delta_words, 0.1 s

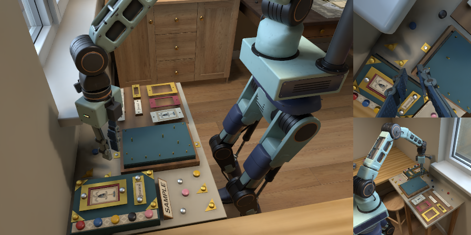R -180 542 507, 0 100 0, 45 0 89, 25. Base. Camera 632, 0 65 76, 100 0 0

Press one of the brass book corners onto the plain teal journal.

R left 1 near 4 cw 15 B500500500
